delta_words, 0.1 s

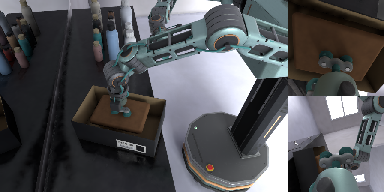R 85 520 709, 14 2 -99, -1 -100 -2, 40. L -86 655 516, 0 100 0, 96 0 -26, 0. Camera 1610, 0 74 67, 100 0 0

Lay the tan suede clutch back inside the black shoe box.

R right 0 tipaway 0 L down 38 near 1 tipaway 0
